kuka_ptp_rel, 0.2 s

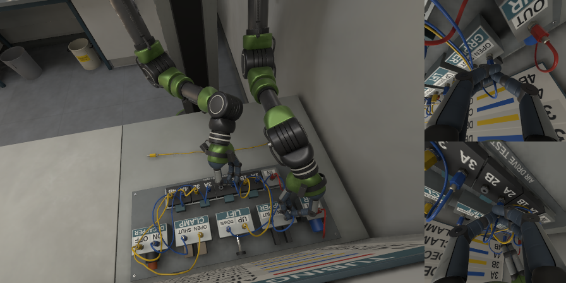R joints -35 16 93 132 75 89, 626 38 96, 47 17 -87, -65 73 -20, 0, tips 0 -5 141, 12 4 143, -12 11 146. L joints -5 24 84 150 57 67, 754 190 111, 47 -17 -87, 64 74 20, 0, tips 0 1 141, 12 1 143, -12 -10 147. Torso joints 629. Base. Camera 813 -20 707, -48 4 -87, 17 98 -5

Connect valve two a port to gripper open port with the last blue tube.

R: PTP_REL {A1 0.12, A2 -0.27, A3 -1.06, A4 -0.18, A5 -0.94, A6 0.93}
R: SET_thumb({thumb_x 0.0, thumb_y 1.3, thumb_z -1.0})
R: SET_index({index_x 0.0, index_y -0.9, index_z -0.7})
R: SET_middle({middle_x 0.0, middle_y -1.3, middle_z -0.4})
L: PTP_REL {A1 0.06, A2 -0.24, A3 -1.13, A4 -0.40, A5 -1.18, A6 0.75}
L: SET_thumb({thumb_x 0.0, thumb_y 7.4, thumb_z 8.1})
L: SET_index({index_x 0.0, index_y -7.1, index_z 5.4})
L: SET_middle({middle_x 0.0, middle_y -5.9, middle_z 4.8})
